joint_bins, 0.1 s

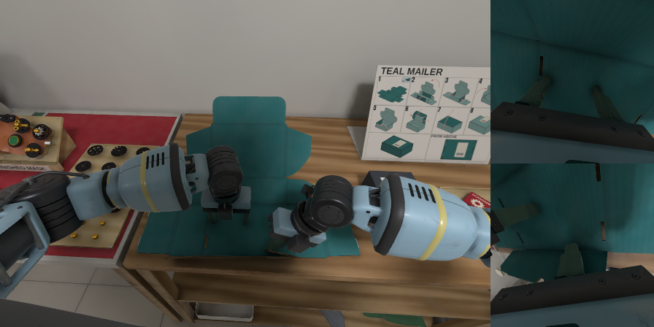R joints 91 30 -92 106 78 -60 67, 414 -17 831, -5 42 -91, 12 -90 -42, 0. L joints 83 27 -78 97 62 -90 74, 475 105 815, 3 0 -100, 12 -99 0, 76. Torso joints 443. Base. Head 9 46. Camera 171 13 1356, 69 11 -72, 16 -99 0

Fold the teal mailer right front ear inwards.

128 128 128 128 127 128 129 1 128 128 128 128 128 128 128 176 128 128 128 128 128 128
